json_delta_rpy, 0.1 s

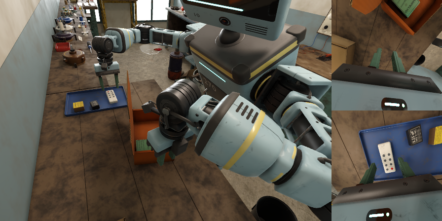R 527 -323 75, 0 14 -99, 100 1 0, 62. L 471 232 163, 2 -7 -100, -99 -17 -1, 30. Base. Camera 622 481 574, -37 -68 -64, -90 42 7

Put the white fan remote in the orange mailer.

{"right": {"position": {"x": -0.1, "y": -1.8, "z": -22.1}}}
